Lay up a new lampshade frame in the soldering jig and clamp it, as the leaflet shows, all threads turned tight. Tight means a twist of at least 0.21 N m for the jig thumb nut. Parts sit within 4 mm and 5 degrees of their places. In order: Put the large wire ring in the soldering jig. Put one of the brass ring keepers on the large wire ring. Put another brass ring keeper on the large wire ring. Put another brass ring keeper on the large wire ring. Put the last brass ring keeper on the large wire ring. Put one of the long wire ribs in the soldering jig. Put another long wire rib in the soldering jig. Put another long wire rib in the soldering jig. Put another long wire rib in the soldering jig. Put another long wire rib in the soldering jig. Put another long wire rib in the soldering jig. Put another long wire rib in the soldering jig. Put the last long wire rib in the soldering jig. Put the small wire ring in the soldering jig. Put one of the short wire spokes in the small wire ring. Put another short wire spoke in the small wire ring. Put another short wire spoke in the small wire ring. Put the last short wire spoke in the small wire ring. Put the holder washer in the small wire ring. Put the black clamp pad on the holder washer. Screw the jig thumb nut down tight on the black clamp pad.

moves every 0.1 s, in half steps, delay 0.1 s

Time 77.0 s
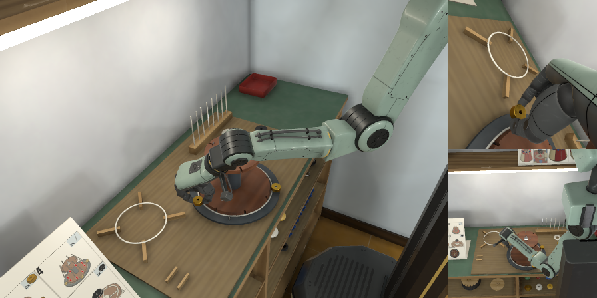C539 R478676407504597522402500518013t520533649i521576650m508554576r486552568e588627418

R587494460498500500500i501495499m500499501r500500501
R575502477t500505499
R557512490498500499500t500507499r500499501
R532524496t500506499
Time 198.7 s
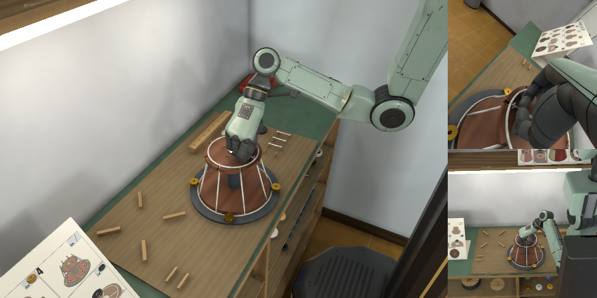C539 R510653426495600502449500414000t523546628i525563630m508553580r486551571e603620430

Rt501503499i501497498m500500499r500500499
Rt501504499m500500498
Rt500502499i500498499m500500499
Rt499500500i499500500m500500501r500500501
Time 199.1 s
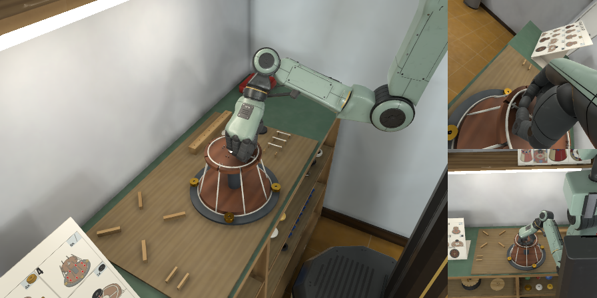C539 R510654426495600502449500414000t523546628i526563630m508553579r486551570e603620430

Rt500499500i500501500r500500501
Rt500499500i500501500
Rt500498500i500502500
Rt500498500i499503501
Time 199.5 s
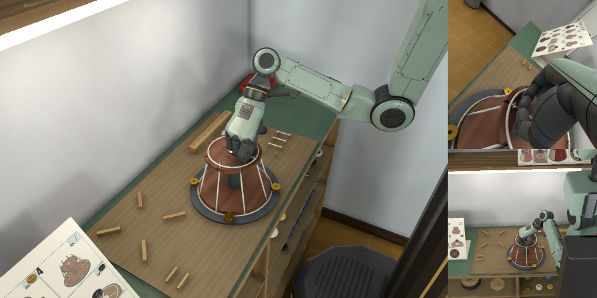C539 R510654426495600502449500414000t523545628i525563630m508553580r486551571e603620430

Rt500495500i499508501m500500501r500500501
Rt500494500i498512501m500499504r500499504
Rt500496500i498513501m500498505r500499506
Rt500499500i498510501m500499505r500499506
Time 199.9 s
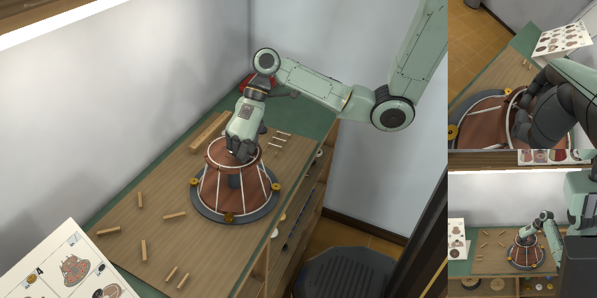C539 R510654426495600502449500414003t522540628i524571630m508553583r486550573e603620430

Rm500499504r500499504
Rt500502500m500501504r500499503
Rt500504499i500497500m500501501r500499500
Rt501505498i501494499m500500497r500500496
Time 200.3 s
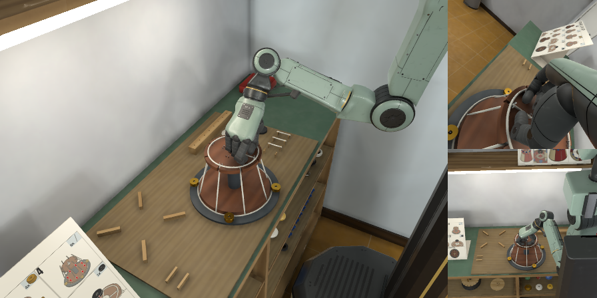C539 R510654426495600502449500414005t522540628i523577630m508552588r487548579e603620430

Rt500505498i501493499r500500496
R500500500m500500496r500500496
Rt500503500m500500496r500500497
Rt499494502i499503502m500500503r500500505
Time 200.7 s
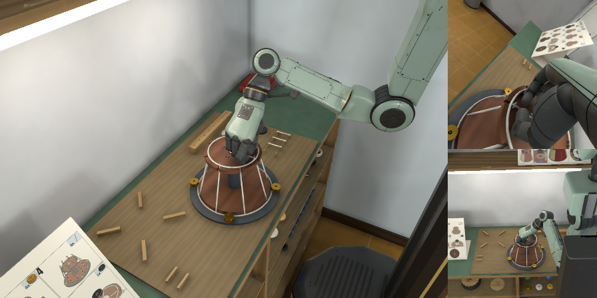C539 R510654426495600502449500414000t523544627i524570629m508552584r487548574e603620430

Rm500500503
hold
R500488500t500498500m500500503
R500470502
